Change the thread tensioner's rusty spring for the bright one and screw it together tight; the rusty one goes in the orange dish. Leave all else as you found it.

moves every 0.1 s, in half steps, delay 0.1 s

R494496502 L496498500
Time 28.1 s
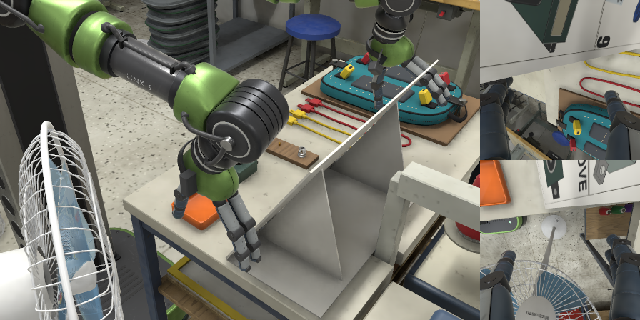C536 R490628383500600500575500434126t500425646i512574647m488574647e432543412 L587624475545588483436545562126t500575645i512426647m488426647e494562508

R494496502 B496502499
B487507497
B474513495
B463519492
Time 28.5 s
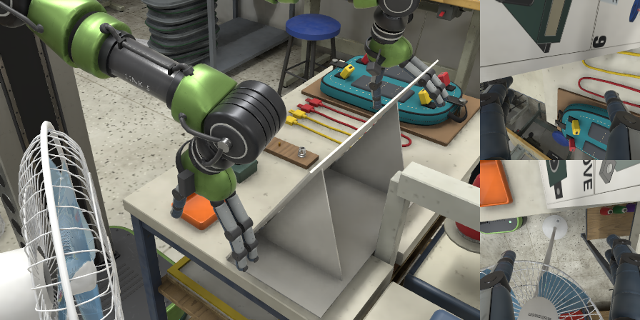C536 R490628384500600500575501434126t500425646i512574647m488574647e431542414 L586624475544588483436544563126t500575645i512426647m488426647e493562510

B453524490
B447527489
B445528489
B448527489
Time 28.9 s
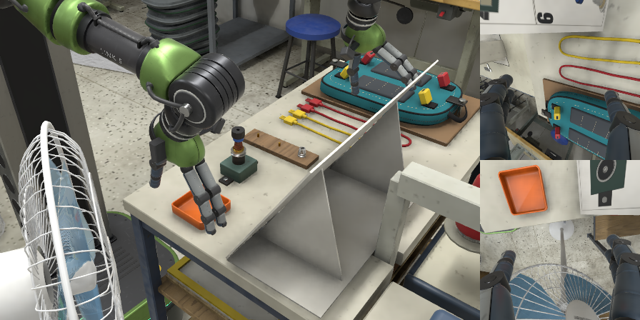C536 R478628402500600500573500431126t500425646i512574647m488574647e420543433 L577624491544588481438545564126t500575645i512426647m488426647e485562528

L502500494 B453524490
B461520491
B471514493
B483508496
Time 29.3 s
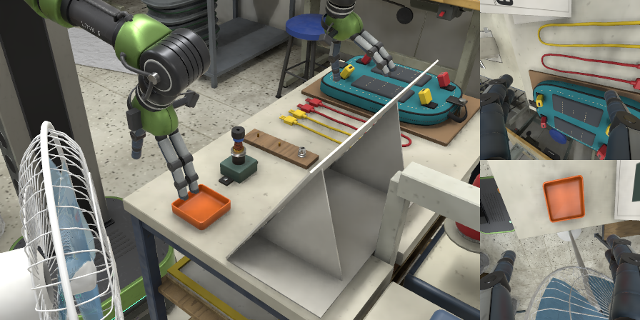C536 R466627422500600500571500429126t500425646i512574647m488574647e411541453 L568624507543588480440545566126t500575645i512426647m488426647e478561545

hold
hold
hold
hold
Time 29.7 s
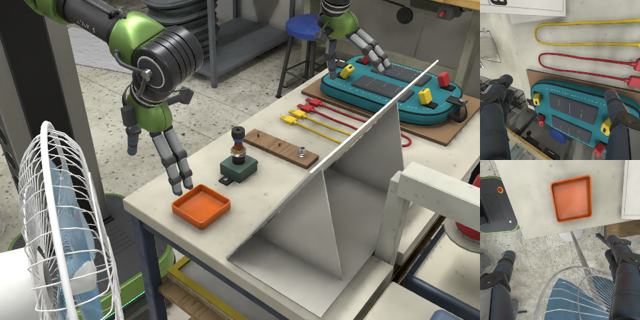C536 R464628424500600500570500429126t500425646i512574647m488574647e408541457 L567624509543588480440545566126t500575645i512426647m488426647e476561549

hold
hold
hold
hold
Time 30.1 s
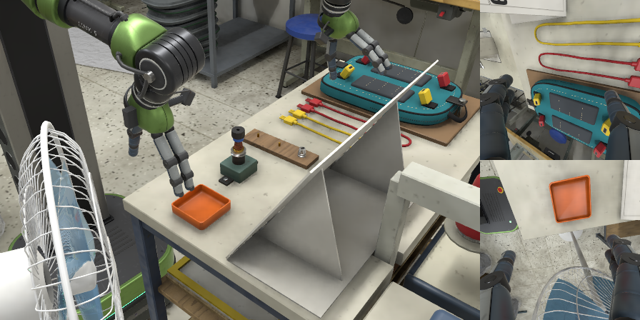C536 R464628425500600500570500429126t500425646i512574647m488574647e408542457 L567624509543588480440545566126t500575645i512426647m488426647e476562549

hold
hold
hold
hold
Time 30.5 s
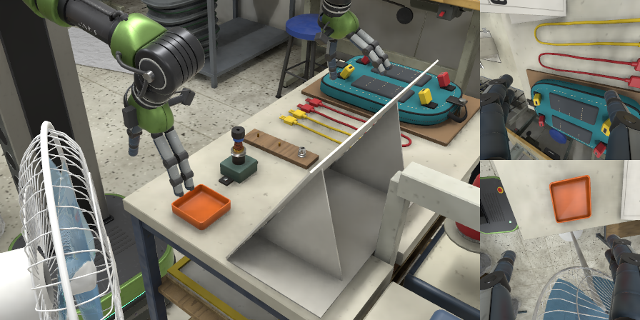C536 R464628424500600500570500429126t500425646i512574647m488574647e408542457 L567624509543588480440545566126t500575645i512426647m488426647e476562549

hold
R500494502496506498500t500507500i500493500m500493500 L490496488500510498500t500492500i500508500m500508500
R508494498490514496500t500512500i500488500m500488500 L485496470500520498500t500488500i500512500m500512500
R518492495484526491500t500511500i500489500m500489500 L474494447498536498500t500489500i500511500m500511500
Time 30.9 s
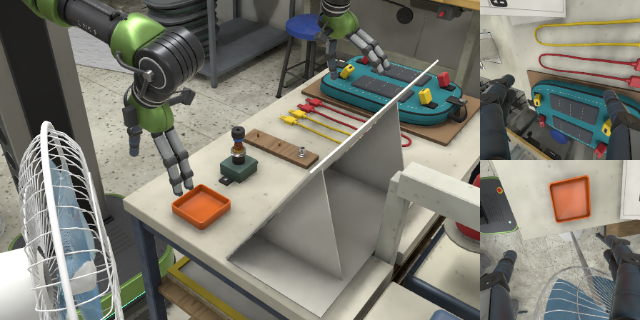C536 R465627424500600499569499428123t500429646i512569647m488569647e408542457 L566624508543588479442545568122t500570646i512431647m488431647e476562549

R522492495482536489500t500510499i500490499m500490499 L464492431498548496500t500489500i500511500m500511500
R522490495480546487500t500511500i500489500m500489500 L453492418500560496500t500489500i500511500m500511500
R518488497480552487500t500511500i500489500m500489500 L443492412502566494500t500489500i500511500m500511500
R508486500482556485500t500512500i500488500m500488500 L435492410502572494500t500489500i500511500m500511500
